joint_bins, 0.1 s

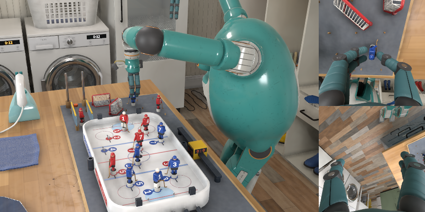R joints -21 123 72 108 -50 107 138, 310 -310 313, 1 0 -100, 0 100 0, 126, tips 0 -75 146, 12 74 147, -12 74 147. L joints 111 52 -90 104 -77 79 5, 441 97 69, -2 4 -100, 38 -92 -4, 21, tips 0 19 145, 12 -18 146, -12 -19 146. Torso joints 466. Base. Camera 152 1571 718, 11 -90 -43, -99 -13 1

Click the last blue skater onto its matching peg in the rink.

128 128 128 128 128 128 128 255 128 128 128 128 128 128 128 128 128 128 128 128 128 128 128 128 28 128 127 128 128 130 128 128 129 128 128 128 128 128
